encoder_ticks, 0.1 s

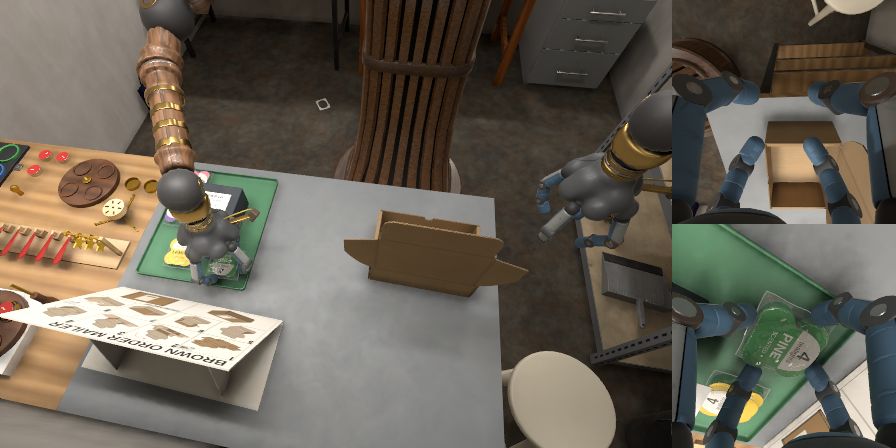R joints 57 67 -98 80 67 -76 41, 735 -419 29, 5 0 -100, 97 -24 5, 77, tips 0 -49 178, 49 0 179, -1 48 178, -49 0 178. L joints 59 97 -110 113 89 -69 -84, 611 320 197, 0 0 -100, 73 68 0, 71, tips 0 45 179, 45 0 179, 0 -45 179, -45 -1 179. Torso joints 412. Base. Camera 1058 -45 862, -49 -12 -86, -18 98 -4
2696,2810,935,2954,2808,1184,2509,77,0,-49,178,49,0,179,-1,48,178,-49,0,178,2723,3151,802,3339,3056,1260,1093,71,0,45,179,45,0,179,0,-45,179,-45,-1,179,412,0,0,2048

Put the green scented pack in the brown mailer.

2709,2834,959,2996,2822,1145,2523,62,0,-41,176,36,0,175,0,36,174,-37,1,175,2724,3151,802,3340,3056,1260,1094,71,0,45,179,45,0,179,0,-45,179,-44,-1,178,412,0,0,2048
